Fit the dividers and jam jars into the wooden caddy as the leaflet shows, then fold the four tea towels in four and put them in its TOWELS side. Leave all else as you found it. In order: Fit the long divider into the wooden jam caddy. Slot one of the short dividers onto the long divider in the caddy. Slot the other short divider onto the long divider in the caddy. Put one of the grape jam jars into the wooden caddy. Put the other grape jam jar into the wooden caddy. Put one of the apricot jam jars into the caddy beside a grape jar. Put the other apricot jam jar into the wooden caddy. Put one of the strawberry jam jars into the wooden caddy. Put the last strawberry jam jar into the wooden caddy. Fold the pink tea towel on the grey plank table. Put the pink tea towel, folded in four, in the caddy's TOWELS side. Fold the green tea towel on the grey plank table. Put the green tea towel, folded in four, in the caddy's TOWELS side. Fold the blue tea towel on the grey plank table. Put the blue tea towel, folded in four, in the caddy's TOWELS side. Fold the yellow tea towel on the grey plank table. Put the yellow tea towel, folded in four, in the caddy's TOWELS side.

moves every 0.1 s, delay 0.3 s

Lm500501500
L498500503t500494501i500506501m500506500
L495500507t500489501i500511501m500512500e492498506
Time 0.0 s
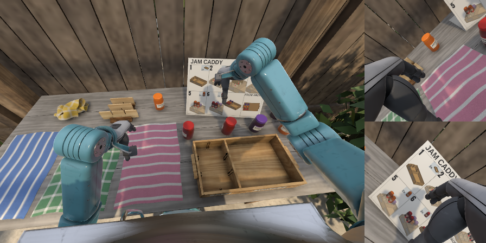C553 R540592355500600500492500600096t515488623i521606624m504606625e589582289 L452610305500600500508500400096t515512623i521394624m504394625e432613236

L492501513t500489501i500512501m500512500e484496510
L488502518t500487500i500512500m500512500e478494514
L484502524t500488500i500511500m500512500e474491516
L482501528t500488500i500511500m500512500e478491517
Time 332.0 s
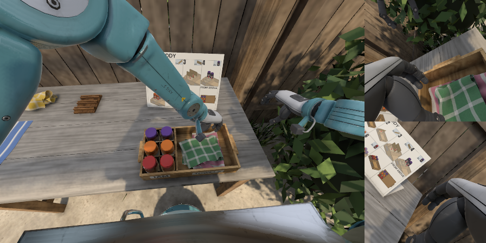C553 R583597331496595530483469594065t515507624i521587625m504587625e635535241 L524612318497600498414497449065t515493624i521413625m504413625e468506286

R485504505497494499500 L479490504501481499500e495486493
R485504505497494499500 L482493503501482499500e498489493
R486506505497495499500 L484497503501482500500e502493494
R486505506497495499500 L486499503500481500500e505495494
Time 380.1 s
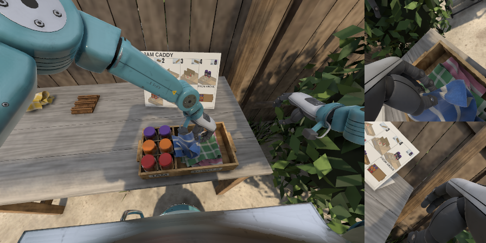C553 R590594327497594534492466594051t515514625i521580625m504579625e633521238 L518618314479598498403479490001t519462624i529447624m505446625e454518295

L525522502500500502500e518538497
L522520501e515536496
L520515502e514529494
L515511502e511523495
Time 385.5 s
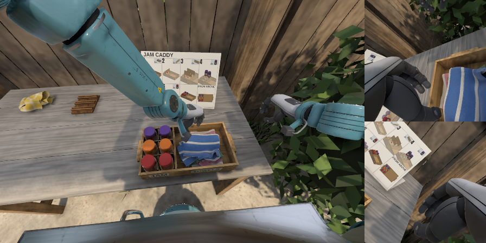C553 R577599327498597524492476597018t516533622i521564624m504568624e634539246 L508606320502600504431504428040t515481624i521426626m504425625e455498286

R457514501490500499500 L454501507503487499500e443516506
R458513499490500499500 L453501507504487499500e440519502
R458513496491500499500 L453501507504487499500e440525498
R459512491492500499500 L453501507504487499500e438526492
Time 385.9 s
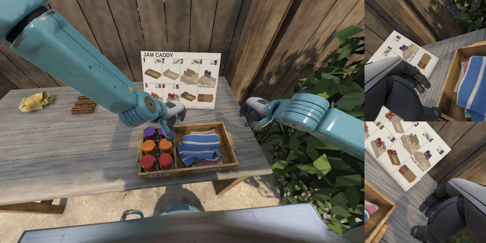C553 R560604327499599510492490599029t515525624i521569625m504569625e623571258 L492603322505599510449511415040t515481624i521426626m504425625e438498288

R460512487493500499500 L452502507503487499500e439530486
R462512485494500500500 L452502507503487499500e443532481
R462512484494500500500 L452501508504486499500e446533476
R462512484494500500500 L453501507504486499500e451535472
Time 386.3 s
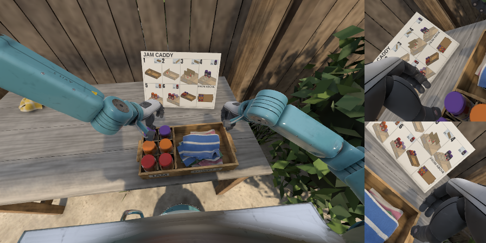C553 R543610325500600497492503600029t515525624i521569625m504569625e607584271 L473604326505599516466517407040t515481624i521426626m504425625e412508287

R462513483494500499500 L455502507503487499500e457533470
R464515482495500499500 L460501507503489499500e467528471
R468516481497500500500 L467500506503491500500e475523475
R473517482 L477500504502494500500e484516482
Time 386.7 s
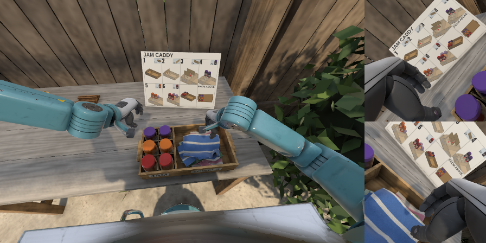C553 R527615319501599488492512599029t515525624i521569625m504569625e593591278 L453604329503598522485522403040t515481624i521426626m504425625e389522278

R479515484 L486500502501496500500e491510489
R486512488 L494501501501498500500e497505496
R491507493
hold
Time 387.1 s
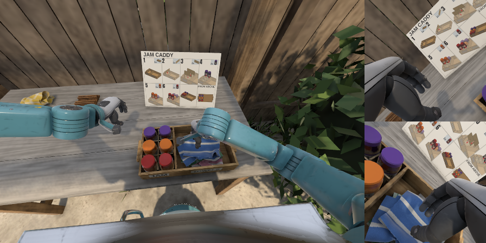C553 R513621311501599483492517598029t515525624i521569625m504569625e581596278 L439604332500597525498525403040t515481624i521426626m504425625e378532268

hold
hold
R499505500
R498511499
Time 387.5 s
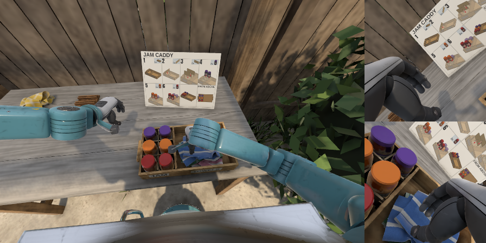C553 R508625307501599483492517598030t515525624i521569625m504569625e577598277 L437605332500597526500526403040t515481624i521426626m504425625e377533266

R497518499
R496523499
R496525499
R497525499
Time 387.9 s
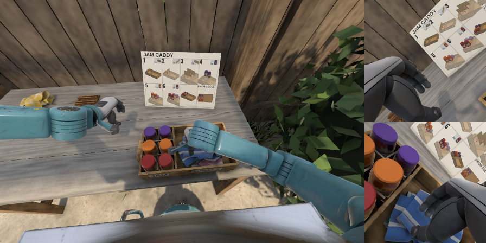C553 R508628307501599483492517598030t515525624i521569625m504569625e577599276 L437605332500597526500526403040t515481624i521426626m504425625e377533266

R498519500500500500500
R499513500
R500507500
hold
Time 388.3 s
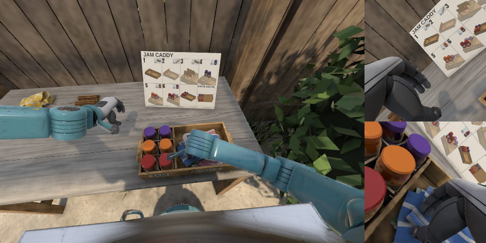C553 R507638307501598483492517598030t515525624i521569625m504569625e578601273 L437605332500597526500526403040t515481624i521426626m504425625e377533266

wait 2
Rt500505500i500497501m500495500
hold
Rt500505500i500496500m500495500
Rt500504500i500494500m500495500
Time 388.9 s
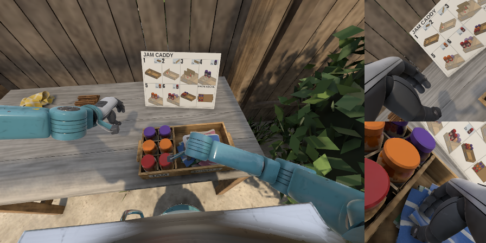C553 R506640307501598483492517598029t515525624i521569625m504569625e578602272 L437605332500597526500526403040t515481624i521426626m504425625e377533266

Rt500504500i500494500m500495500
Rt500504500i500495500m500495500
Rt500504500i500494500m500495500
Rt500504500i500494500m500495500
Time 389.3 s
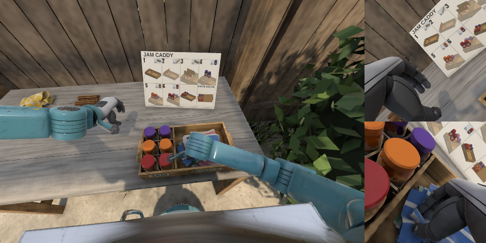C553 R506640307501598483492517598019t516530624i521565625m504563625e578602272 L437605332500597526500526403040t515481624i521426626m504425625e377533266

Rt499504500i500494500m500495500
Rt499505500i500493500m500495500
Rt500505500i500493499m500495500
Rt500505500i500492499m500494500
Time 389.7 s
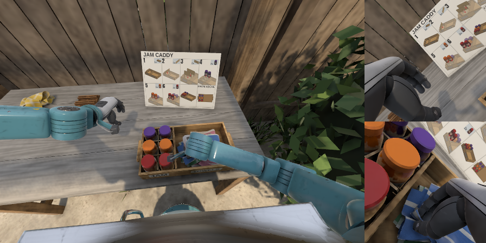C553 R506640307501598483492517598008t516534624i521558626m504557626e578602272 L437605332500597526500526403040t515481624i521426626m504425625e377533266

Rt500507499m500494499
Rt501509498i499493498m500496498
Rt502523492i498485494m500492496
Rt504535484i497477489m501488493
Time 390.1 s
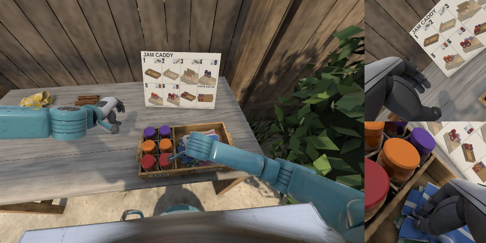C553 R506640307501598483492517598001t515536625i521553626m504553626e578602272 L437605332500597526500526403040t515481624i521426626m504425625e377533266

Rt505538481i497474487m501486492
Rt505538481
hold
hold
hold
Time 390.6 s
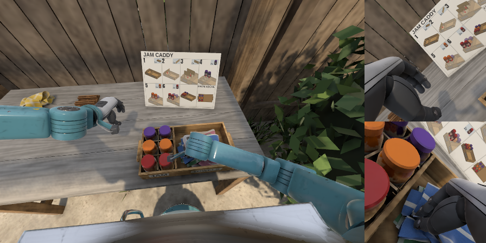C553 R506640307501598483492517598000t515537626i521552626m506552626e578602272 L437605332500597526500526403040t515481624i521426626m504425625e377533266

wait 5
R500497499499500500500
R499495498
R499492498498500500500
R499491496496500500500
R499492493494500499500
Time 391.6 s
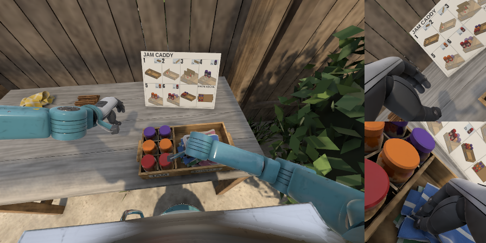C553 R506639307501598482492518598000t516537626i521552626m508551626e578602272 L437605332500597526500526403040t515481624i521426626m504425625e377533266

R499495491494500499500
R499497490494500499500
R499499491495500500500
R499500493496500500500
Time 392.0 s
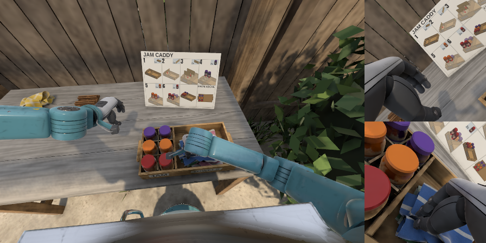C553 R506636304502597476492524597000t516537626i521552626m508551626e576601273 L437605332500597526500526403040t515481624i521426626m504425625e377533266

R500500496497500500500
R500500498
hold
hold
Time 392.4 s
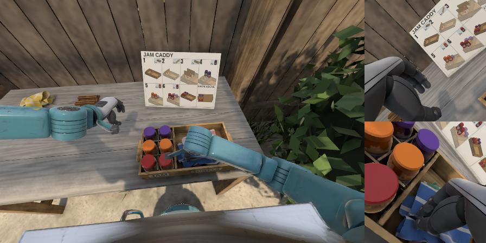C553 R506636301502595470492530595000t516537626i521552626m508551626e575602273 L437605332500597526500526403040t515481624i521426626m504425625e377533266

hold
R500501502501500500500
R500503503502500500500
R501505505503500500500
R501506507505500500500
R501505511505500500500
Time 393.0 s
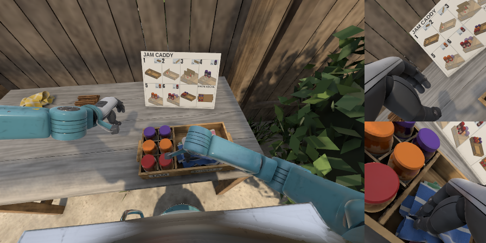C553 R506636301502595470492530595000t516537626i521552626m508551626e575602272 L437605332500597526500526403040t515481624i521426626m504425625e377533266

R500504513504500501500e504497505
R500503514503500501500
R501502513503500500500
R501500510
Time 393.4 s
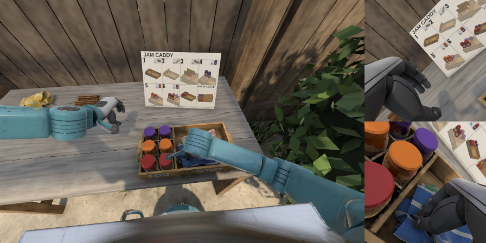C553 R506638305502597476492524597000t516537626i521552626m508551626e576602272 L437605332500597526500526403040t515481624i521426626m504425625e377533266

R500500507
hold
hold
hold
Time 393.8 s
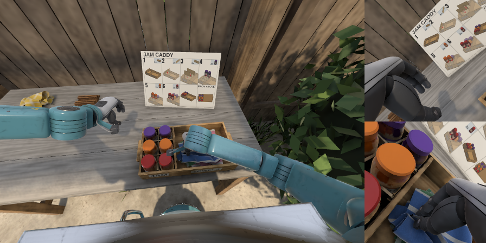C553 R506639309502598479492521597000t516537626i521552626m508551626e576600274 L437604332500597526500526403040t515481624i521426626m504425625e377533266

hold
hold
hold
R500501499
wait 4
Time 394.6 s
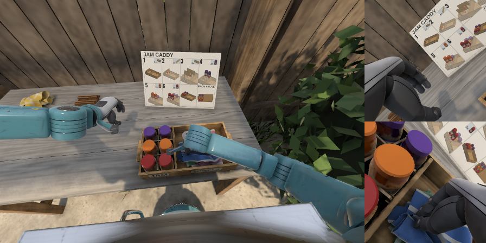C553 R506639310502598479492521597000t516537626i521552626m508551626e576600274 L437604332500597526500526403040t515481624i521426626m504425625e377533266

Rt503534484i497478489m497488493
Rt501517492i499493496m497498496
Rt500497498i500509499m498511499
Rt500489499i499514499m499512499
Rt500486500i499516499m499516500
Ri500511500m499509500
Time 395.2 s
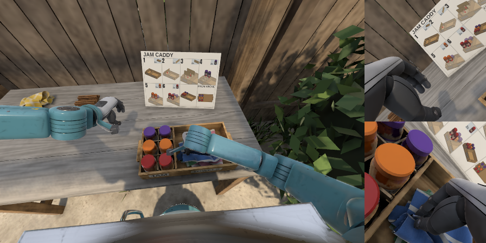C553 R506639310502598479492521597000t515538625i522553626m505553625e576600274 L437604332500597526500526403040t515481624i521426626m504425625e377533266

Rt500496500i500504500m500504500
hold
hold
Ri500499500
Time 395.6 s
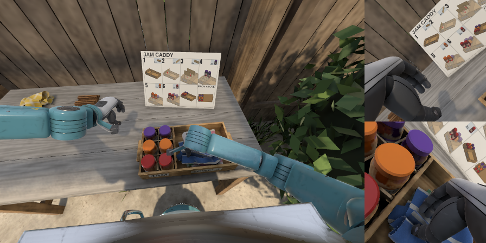C553 R506639310502598479492521597028t515525624i521568625m504568625e576600274 L437604332500597526500526403040t515481624i521426626m504425625e377533266

Rt500504500
Rt500509498i500496499m500498499
R500498500t501514497i500493498m500496499
R500496499t501511497
R500495498t500504499i500498500m500498500
R500495498t499489503i500506502m500503501
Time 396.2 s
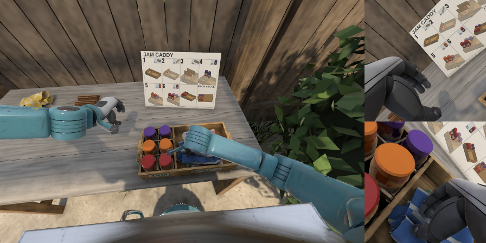C553 R506639310502598479492521597023t515529624i521567625m504567625e576600274 L437604332500597526500526403040t515481624i521426626m504425625e377533266

R500496499i500506502
hold
hold
hold
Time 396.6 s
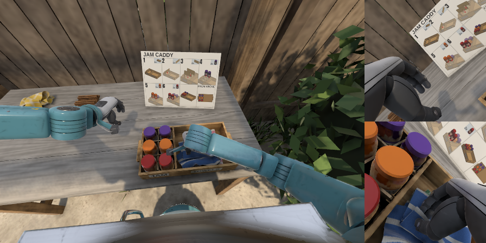C553 R506637309502598479492521597012t516536622i521563624m504564624e576600274 L437604332500597526500526403040t515481624i521426626m504425625e377533266

hold
R500504497t500507499i500496500m500496500
R500508495
R501507496t500506500i500495500m500496500
Rt500504500i500495500m500496500
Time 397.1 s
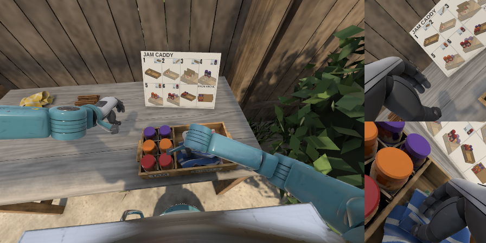C553 R506636309502598479492521597025t515527625i521567625m504567625e576600275 L437604332500597526500526403040t515481624i521426626m504425625e377533266

Ri500495500m500496500
Rt500504500i500495500m500496500
Rt500504500i500495500m500496500
Rt500504500i500495500m500496500
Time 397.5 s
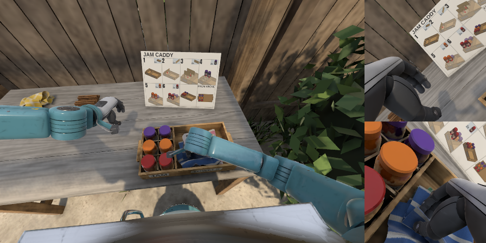C553 R506639308502598479492521597014t515533624i521562625m504563625e577601273 L437604332500597526500526403040t515481624i521426626m504425625e377533266

Rt500504500i500495500m500495500
Rt500504500i500494500m500495500
Rt500505500i500494499m500495500
Rt500507500i500493498m500495500
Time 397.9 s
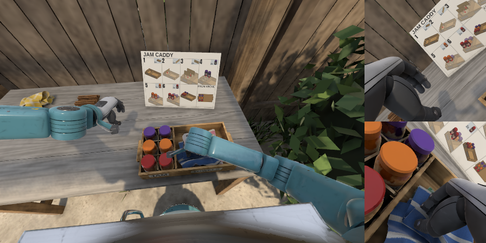C553 R506639308502598479492521597004t515537624i521556626m504558625e577601273 L437604332500597526500526403040t515481624i521426626m504425625e377533266

Rt500505499m500494500
Rt500503498i500497499m500493499
Rt501512496i499493498m500495497
Rt502526490i498485494m501493495
